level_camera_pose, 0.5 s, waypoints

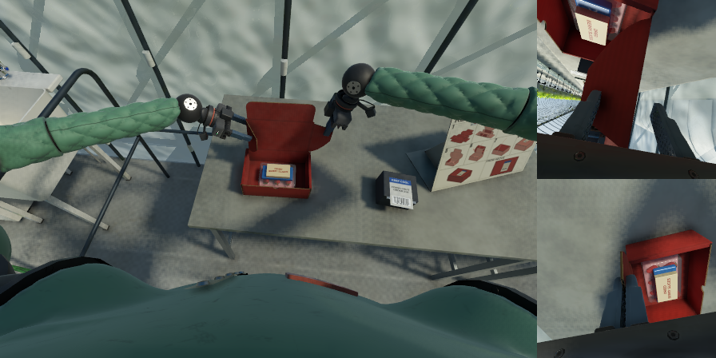R 204 630 552, -20 98 -1, -6 -2 -100, 2. L -72 637 563, 87 50 1, -3 2 100, 60. Base. Head 3 60. Camera 832, 0 87 50, 100 0 0
R551657388480598499494498400002 L482659391587550501497502600060 B500500500 E500500

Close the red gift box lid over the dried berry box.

R551657388480598499494498400000 L488659391586550488512502599019 E499500
